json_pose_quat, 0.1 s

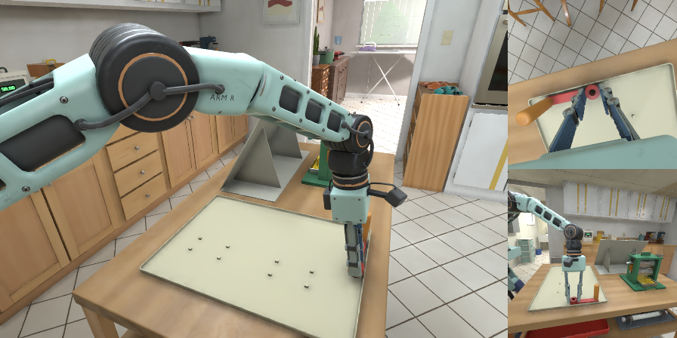R 573 -415 38, -1 -18 -98, -100 -1 1, 31. Base. Camera 67 -430 487, 81 39 -44, 43 -90 -3
{"arm": {"position": [0.573, -0.415, 0.038], "rotation": [0.065, 0.710, -0.699, 0.059], "gripper": 0.031}, "base": [0.000, 0.000, 0.000]}

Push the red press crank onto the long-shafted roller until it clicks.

{"arm": {"position": [0.574, -0.415, 0.044], "rotation": [0.065, 0.710, -0.699, 0.060], "gripper": 0.022}}
